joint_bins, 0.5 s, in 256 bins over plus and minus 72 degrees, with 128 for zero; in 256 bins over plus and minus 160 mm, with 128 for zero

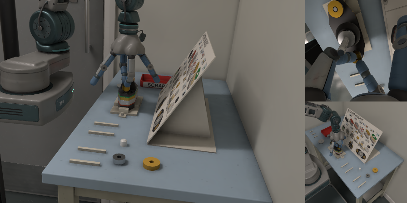R joints -79 96 0 129 0 52 51, 361 80 107, 0 0 -100, 38 -93 0, 6, tips 0 -12 155, 108 0 151, 0 12 155, -108 0 151. Torso joints 593. Base. Camera 476 -888 430, -2 93 -37, 100 5 7

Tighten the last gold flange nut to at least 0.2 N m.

115 140 134 120 128 130 63 34 128 119 131 141 128 118 128 141 133 116 128 118 128 128 128 128
